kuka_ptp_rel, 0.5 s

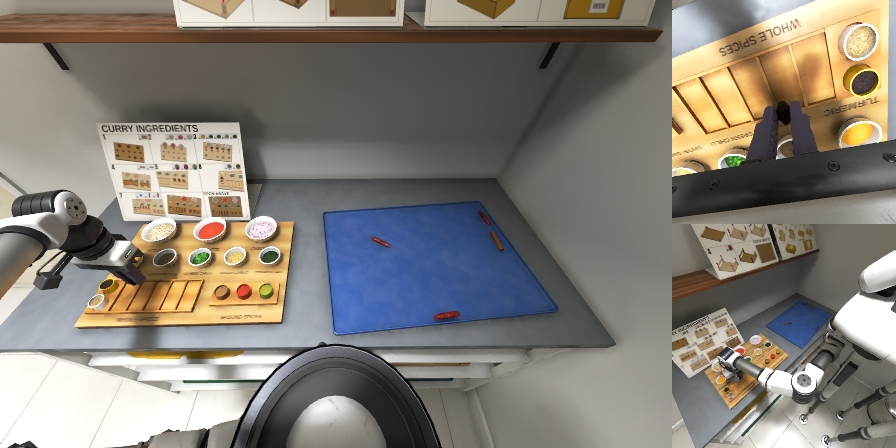R joints -102 99 96 89 81 85 19, 536 478 81, -1 -1 -100, 7 100 -1, 15. Torso joints 663. Base. Head 0 48. Camera 249 0 593, 67 0 -74, 0 -100 0

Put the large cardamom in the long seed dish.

PTP_REL {A1 0.57, A2 -0.46, A3 0.79, A4 -6.65, A5 0.11, A6 0.30, A7 1.54}
GRIP(11.0)
